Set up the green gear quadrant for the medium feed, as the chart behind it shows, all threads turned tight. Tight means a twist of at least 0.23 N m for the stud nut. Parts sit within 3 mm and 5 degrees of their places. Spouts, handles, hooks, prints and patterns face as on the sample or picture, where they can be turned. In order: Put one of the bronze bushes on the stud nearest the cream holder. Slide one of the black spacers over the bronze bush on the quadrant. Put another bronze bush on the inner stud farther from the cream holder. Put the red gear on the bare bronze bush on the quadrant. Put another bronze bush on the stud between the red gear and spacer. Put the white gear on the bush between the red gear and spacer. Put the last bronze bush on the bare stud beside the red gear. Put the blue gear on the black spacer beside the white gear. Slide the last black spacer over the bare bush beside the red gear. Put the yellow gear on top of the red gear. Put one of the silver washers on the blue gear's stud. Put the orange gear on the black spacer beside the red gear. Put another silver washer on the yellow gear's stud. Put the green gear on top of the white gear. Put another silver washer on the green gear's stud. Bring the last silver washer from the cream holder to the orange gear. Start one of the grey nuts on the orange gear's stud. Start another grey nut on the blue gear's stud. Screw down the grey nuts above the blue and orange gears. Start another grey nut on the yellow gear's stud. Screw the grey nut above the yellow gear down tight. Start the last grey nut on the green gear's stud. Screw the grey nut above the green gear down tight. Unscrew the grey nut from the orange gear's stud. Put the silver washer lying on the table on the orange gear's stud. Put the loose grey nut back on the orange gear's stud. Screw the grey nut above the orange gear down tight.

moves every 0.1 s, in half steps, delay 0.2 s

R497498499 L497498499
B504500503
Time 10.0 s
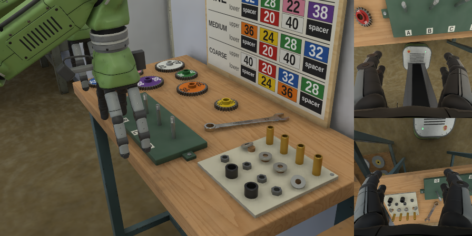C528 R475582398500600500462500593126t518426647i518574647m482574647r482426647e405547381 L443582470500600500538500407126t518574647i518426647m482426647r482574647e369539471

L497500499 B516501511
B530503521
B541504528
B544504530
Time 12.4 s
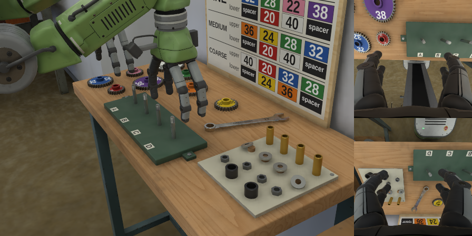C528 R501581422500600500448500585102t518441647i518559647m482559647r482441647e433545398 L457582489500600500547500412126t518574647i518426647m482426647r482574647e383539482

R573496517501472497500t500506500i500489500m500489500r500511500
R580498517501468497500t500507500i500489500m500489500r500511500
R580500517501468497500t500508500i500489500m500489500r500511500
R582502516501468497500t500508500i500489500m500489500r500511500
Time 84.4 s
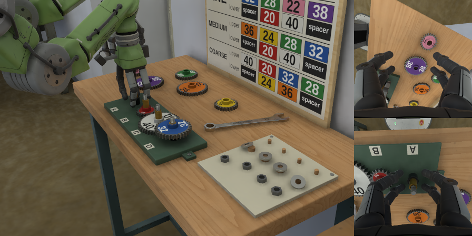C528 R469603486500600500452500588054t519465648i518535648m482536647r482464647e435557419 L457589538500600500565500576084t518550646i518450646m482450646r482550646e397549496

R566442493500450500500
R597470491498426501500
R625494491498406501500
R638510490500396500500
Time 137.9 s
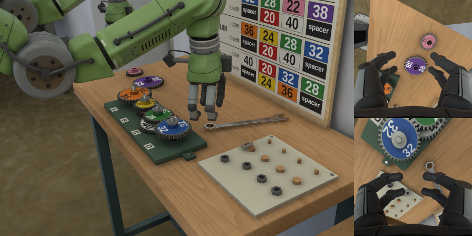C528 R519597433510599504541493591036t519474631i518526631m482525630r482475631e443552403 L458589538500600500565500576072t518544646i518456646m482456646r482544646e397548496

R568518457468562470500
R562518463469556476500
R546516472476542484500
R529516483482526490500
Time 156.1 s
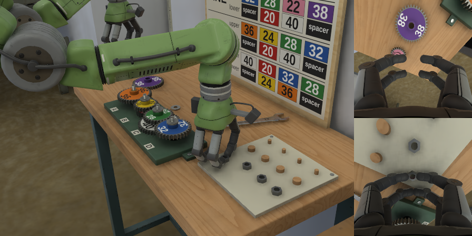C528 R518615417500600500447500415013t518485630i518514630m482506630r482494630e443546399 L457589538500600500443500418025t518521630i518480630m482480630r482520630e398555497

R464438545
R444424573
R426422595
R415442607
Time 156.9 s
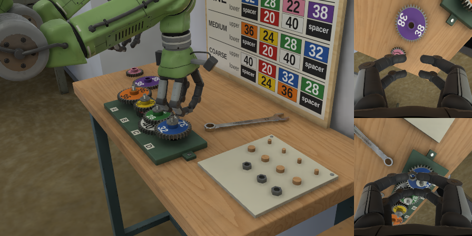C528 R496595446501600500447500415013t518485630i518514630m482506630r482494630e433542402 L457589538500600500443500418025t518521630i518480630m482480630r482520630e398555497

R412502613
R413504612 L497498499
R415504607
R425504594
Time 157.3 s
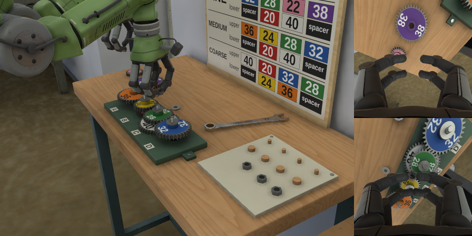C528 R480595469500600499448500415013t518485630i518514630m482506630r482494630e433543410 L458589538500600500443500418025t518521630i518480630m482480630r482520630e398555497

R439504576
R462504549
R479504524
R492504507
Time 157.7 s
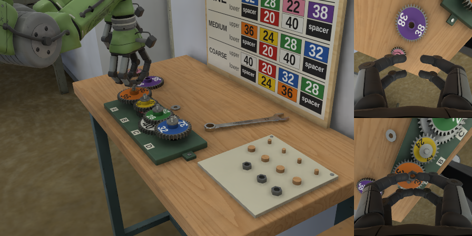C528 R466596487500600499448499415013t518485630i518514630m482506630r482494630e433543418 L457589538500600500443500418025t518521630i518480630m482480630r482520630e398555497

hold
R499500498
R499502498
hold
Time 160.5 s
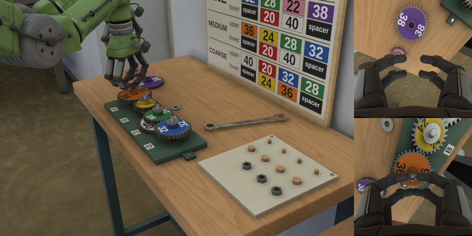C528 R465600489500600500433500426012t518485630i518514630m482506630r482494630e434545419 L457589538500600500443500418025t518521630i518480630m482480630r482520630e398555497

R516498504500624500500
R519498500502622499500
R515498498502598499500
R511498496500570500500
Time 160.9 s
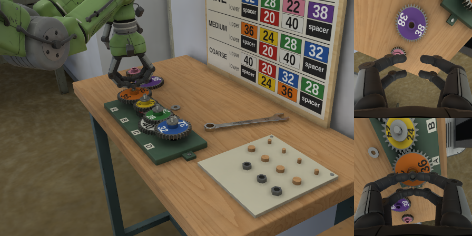C528 R468600491500600500400500498012t518485630i518514630m482506630r482494630e435548422 L457589538500600500443500418025t518521630i518480630m482480630r482520630e398555497

R505498497500538500500
hold
R501498497
hold
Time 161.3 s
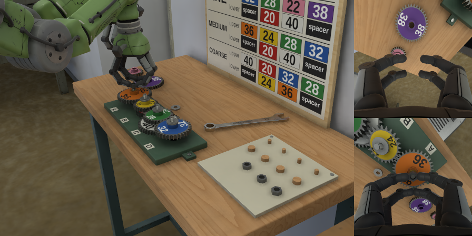C528 R470600491500600500405500531013t518486630i518514630m482506630r482494630e436548422 L457589538500600500443500418025t518521630i518480630m482480630r482520630e398555497

R501498497500500500500t500503499i500495499m500497499r500503499
Rt500501500i500498500m500499500r500501500
Rt500499500i500500499m500501500r500499500
R499498498t500498500i500501500 L500498496
R500494496t500498499i500502499m500502499r500498499 L500498493
R505478490500496500500t500497500i500502500m500503500r500497500 L502498485
R514466477500490500500t500495500i500505499m500508500r500493500 L502496473
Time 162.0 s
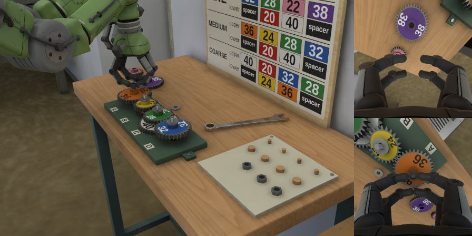C528 R470600491500600500405500531016t518484631i518516631m482508630r482493630e436548422 L457589538500600500443500418025t518521630i518480630m482480630r482520630e398555497

R531472451500478500500t500495501i500507500m500511501r500488501 L505494457500502500500
R551488425500466500500t500497500i500504500 L507494442
R568498403500456500500i500501500 L510496427500502500500
R577498391500450500500i500498500m500503500 L511496417500504500500
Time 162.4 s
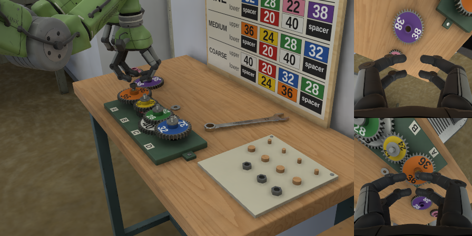C528 R475595484500600500402500520026t518479631i518522630m482516630r482485630e436547417 L458589532500600500442500419025t518521630i518480630m482480630r482520630e397554494

R578500386500446500500 L513498413500504500500
R581500386499446498500t500501500r500499500 L514498410500504500500
R583504385499446498500 L512500411500504500500
R581508386497446499500 L511502414497504499500
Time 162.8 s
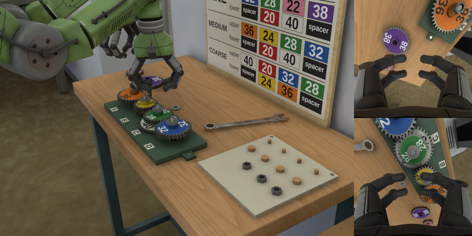C528 R490595462499600501401500485026t518479630i518521631m482520630r482480631e436546407 L461588515500600501440500420025t518521630i518480630m482480630r482520630e394554488

R581514386497446499500 L511504421497504499500
R581518386499446498500 L511508428
R583520385499446498500 L509510441500502500500
R581520386498446497500 L506512455
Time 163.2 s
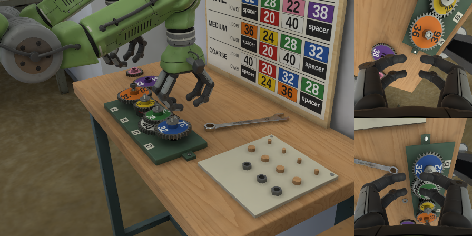C528 R507597439499600501414500449024t518480630i518520631m482520630r482480631e440544403 L463589498500600500438500422025t518521630i518480630m482480630r482520630e393555484

R576520396498450497500 L502512473499502498500
R565520410499456498500 L500512484
R547520435499470498500 L499512494
R529520462499482498500 L499512498
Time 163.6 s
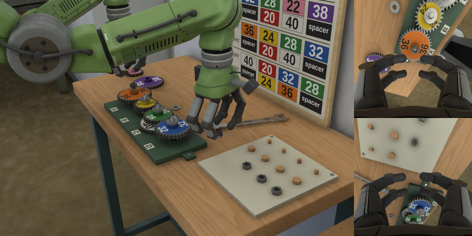C528 R523601417499600501438500422024t518480630i518520631m482520630r482480631e449542400 L465592490500600501437501422025t518521630i518480630m482480630r482520630e393557483

R510520482 L497512502
R502516496499496498500 L496508500
R497512499
R498506501 L497502499
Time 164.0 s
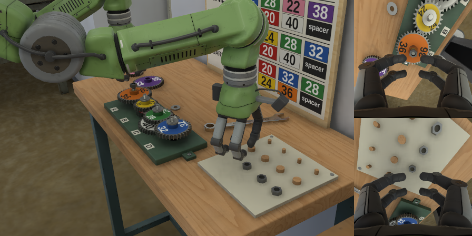C528 R528606409499600500447500415024t518480630i518520631m482520630r482480631e452543398 L465594489500600500437500422025t518521630i518480630m482480630r482520630e392558483

Re500488500 Le498478501
R498500501 L498500501
Le497476499
Le497476499
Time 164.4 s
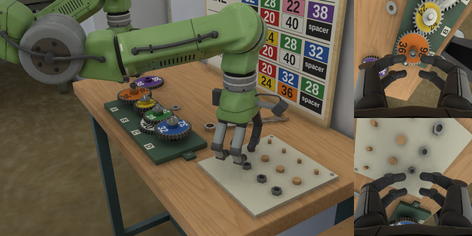C528 R528607409500600500448500415024t518480630i518520631m482520630r482480631e452542399 L465595489500600500437500422025t518521630i518480630m482480630r482520630e392558483

Le497476499
Le497476499
Le497476499
R497498502 Le497476499
Le497476499
Le497476499
Le497476499
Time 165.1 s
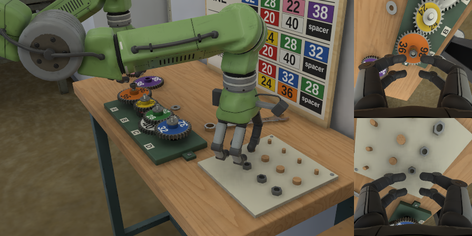C528 R528607409500600500448500415024t518480630i518520631m482520630r482480631e452542399 L465595489500600500437500422025t518521630i518480630m482480630r482520630e392558483

Le497476499
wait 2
R498504501 L497502499
R501512502 L497508499
R499520503 L498512501500502500500
R498522501 L498516501
R497522499 L500514500
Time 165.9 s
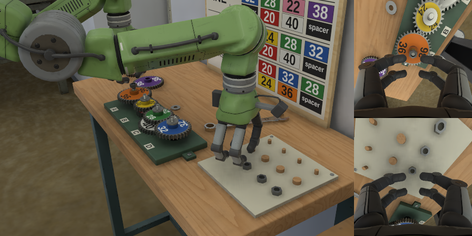C528 R528609410500600500448500415024t518480630i518520631m482520630r482480631e452542399 L465596489500600500437500422025t518521630i518480630m482480630r482520630e392559483

R500518500 L499512498
R497514499 L497510499
R497510499 L496508500
hold
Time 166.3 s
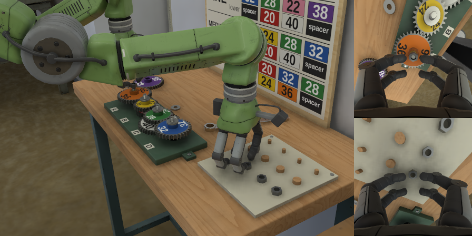C528 R528614410499600500448500415024t518480630i518520631m482520630r482480631e452544399 L465599489500600500436500423025t518521630i518480630m482480630r482520630e391560483

L498500501
hold
hold
Rt500503500i500497500m500497500r500503500 L498498501500504500500t500497500i500502500m500502500r500498500
Rt500505500i500495500m500495500r500505500 L498498501500506500500t500495500i500505500m500504500r500496500
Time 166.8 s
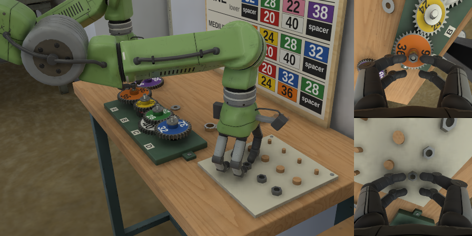C528 R528614409500600500448500415024t518480630i518520630m482520630r482480631e452544399 L465600489500600500436500423025t518521630i518480630m482480630r482520630e391560483

L498500501500508500500
Rt500503500i500495500m500495500r500505500 L498500501500510500500t500496500i500505500m500504500r500496500
Rt500502500i500495500m500495500r500505500 L499498503500518500500i500505500m500504500r500496500
Rt500498500i500500501m500495500r500505500 L500498504500528500500t500502500i500502500m500504500r500496500
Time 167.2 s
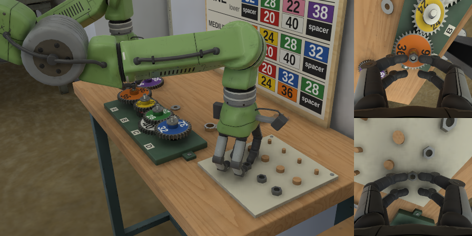C528 R528614409500600500448500415016t518484630i518516630m482516630r482484631e452544399 L465600489500600500433500426016t518516630i518484630m482483630r482517630e391560483

Ri500501500m500495500r500505500 L503500505500550500500i500499500m500504501r500496501
Rm500495500r500505500 L508500505500572500500t500500499i500501499m500500501r500500501
Rm500495500r500505500 L512500504500598500500t500493497i500511494m500508495r500492495
Rm500495500r500505500 L514498503500614500500t500486493i500521488m500517488r500483488
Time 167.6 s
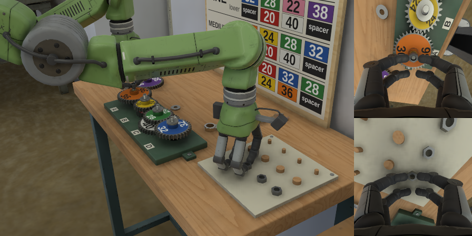C528 R528614409500600500448500415016t518483630i518515631m482511631r482489631e452544399 L466600490500600500416500446017t518517630i518484631m482487631r482513631e393559483

Rt500502500i500499500m500499500r500501500 L516498500500622500500t500483490i500526482m500522483r500478483
Rt500505499i500495498m500497498r500503498 L516498495500624500500i500525483m500516489r500484489
Rt500506499i500493498m500496497r500504497 L514498492500624500500t501484490i500526483m500516490r500484490
Rt500505498m500495497r500505497 L513498490500624500500t501485491i500525485m500515492r500485492
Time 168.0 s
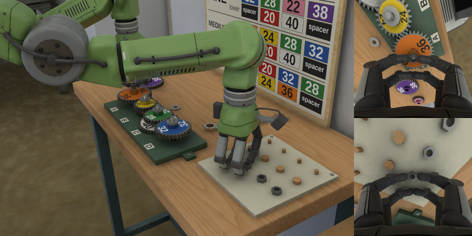C528 R528614410500600500448500415016t518483630i518515630m482507631r482493631e452544399 L469600491500600500403500523013t518515630i518486630m482494626r482506626e396557483

Ri500494498 L511500487500624500500i500523485m500513492r500486492
L506500483500624500500t499487492i500522486m500512492r500488492
L501500483500624500500t499488493i500520488m500510493r500490493
L499500482500626500500t500489493i500519489m500509494r500491494
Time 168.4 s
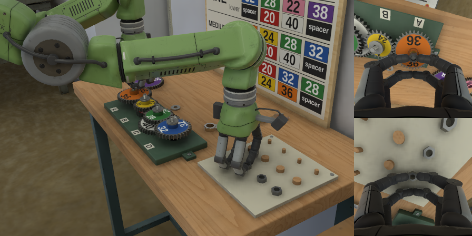C528 R528614409500600500448500415013t518485630i518514630m482506630r482494630e452544399 L472600488500600500455500589013t519515630i518486631m482494628r482506628e398555483

L494500483499624498500t500490494i500517490m500508495r500492495
L491500485499624498500t500491495i500516491m500507496r500493496
L486500485500624500500i500515492m500506497r500494497
L484500489500624500500m500505497r500495497
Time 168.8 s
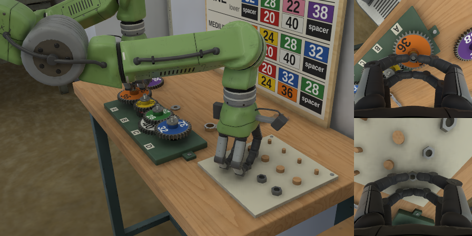C528 R528614409500600500448500415012t518485630i518514630m482506630r482494630e452544399 L472600485500600500541500591013t518515631i518486631m482494628r482506628e396553482

L483500491500624500500i500514493
L481500495500624500500t501492496r500496497
L480500498500624500500i500513493m500504497
L479500503500624500500
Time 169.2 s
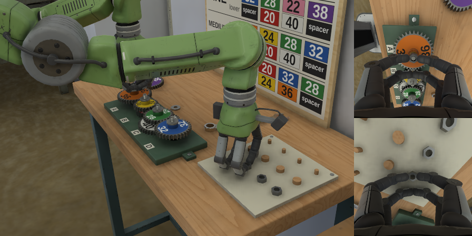C528 R528614409500600500448500415013t518485630i518514630m482506630r482494630e452544399 L469600482500600500596500527013t518514631i518486631m482494628r482506628e393550482

L481500507500626500500t500493496
L483500510498624501500m500504498r500496498
L485500514498624501500
L489500516500624500500
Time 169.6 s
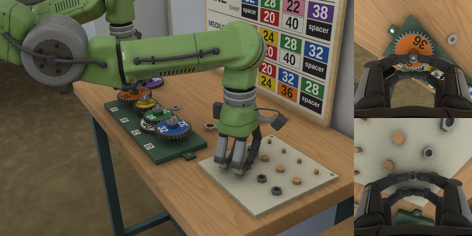C528 R528614409500600500448500415013t518485630i518514630m482506630r482494630e452544399 L466600483500600501582500443013t519514631i518486631m482494627r482506627e389548482

L491500517500624500500
L495500519500620500500
L498500515500604500500
L500500512500580500500
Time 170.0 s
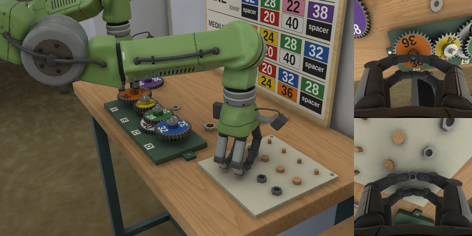C528 R528614409500600500448500415013t518485630i518514630m482506630r482494630e452544399 L464600486500600500509500400013t519515631i518486631m482494627r482506628e387545482

L500500507500546500500
hold
hold
L497500499
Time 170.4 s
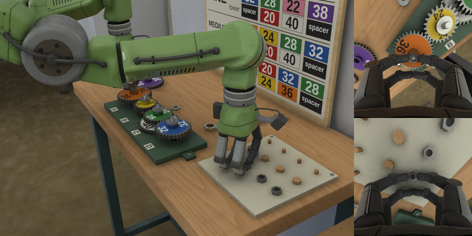C528 R528614409500600500448500415013t518485630i518514630m482506630r482494630e452544399 L464600488500600500462500407013t519515631i518486631m482494627r482506628e387543482

R497498502 Lt500494497i501510495
R495496503 L497500499500496500500t500498499i500504498m500501499r500499499
R490492506500496500500 L496500498500492500500t500501500i500499500m500499500r500501500
R481482511500492500500 L497500495500476500500t500502500
R472474519499488498500 L496500493500458500500t500502500i500498500m500498500r500502500
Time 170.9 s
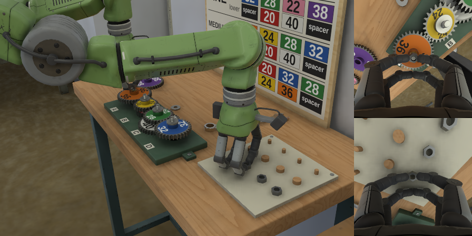C528 R528614410500600500448500415013t518485630i518514631m482506630r482494630e452544399 L464600488500600500464500407013t519515631i518486631m482493628r482506628e387543482

R462464525499484498500 L496498489500426500500t500503500i500498500m500497500r500503500
R451458532500480500500 L498498485500398500500t500504500i500495500m500493501r500507501
R439452541501474502500 L501498483500384500500t500502500i500496500m500492502r500509502
R429452549501468502500 L506498483500382500500i500498499m500493502
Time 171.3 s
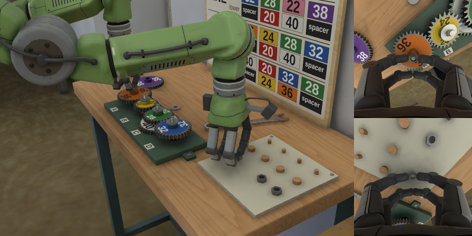C528 R522609414501600500456500410013t518485630i518514631m482506630r482494630e444543399 L464600486500600500502500400019t519518631i518483632m482491628r482509628e387545482

R424454552500466500500 L508500486500380500500t500499500i500501499m500495502r500505502
R424460552500466500500 L512498488502380499500i500501499r500503501
R426468551501468502500 L514498492502380499500m500498501
R431476548499470503500 L515498493500382500500
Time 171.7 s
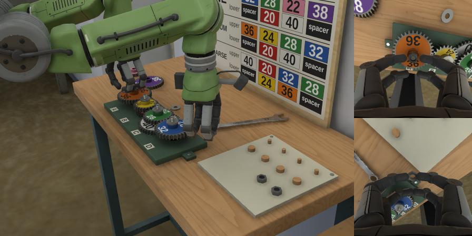C528 R508599424501600500477500403013t518485630i518514631m482506630r482494630e433541399 L465600483500600500576500435022t519519631i518481631m482483630r482517630e389548482

R439486541499472503500 L517500497499380498500
R451494534501478502500 L517500501499380498500e520506502
R465500523501484502500 L516498507500380500500e517504501
R476504514501490502500e496500498 L514498508500380500500e518506503
